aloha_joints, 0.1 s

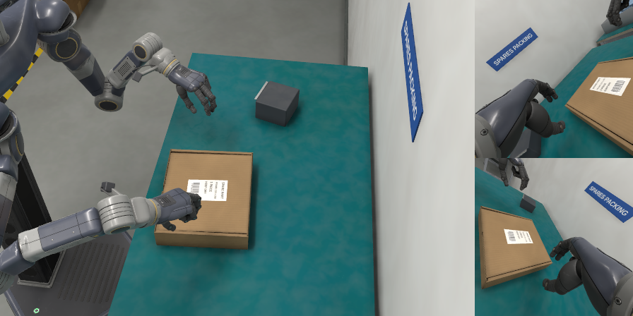R joints 72 74 -74 96 102 -60 -33, 514 -243 197, 19 20 -96, 63 73 27, 50, tips 15 14 125, 24 79 126, 6 80 126, -10 40 66, -21 39 60. L joints 45 26 -41 123 37 -78 -8, 493 152 191, 40 -18 -90, -81 40 -44, 50, tips 15 -14 124, 24 -79 126, 7 -80 125, -10 -40 66, -21 -39 60. Torso joints 521. Base. Camera 755 -1046 1295, -9 68 -73, 99 13 0
[0.787, 0.459, -0.720, 2.154, 0.650, -1.362, -0.135, 0.52, 0.015, -0.014, 0.124, 0.024, -0.079, 0.126, 0.007, -0.080, 0.125, -0.010, -0.040, 0.066, -0.021, -0.039, 0.060, 1.260, 1.300, -1.299, 1.678, 1.775, -1.049, -0.577, 0.52, 0.015, 0.014, 0.125, 0.024, 0.079, 0.126, 0.006, 0.080, 0.126, -0.010, 0.040, 0.066, -0.021, 0.039, 0.060, 0.521, 0.000, 0.000, 0.000]

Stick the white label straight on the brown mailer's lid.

done
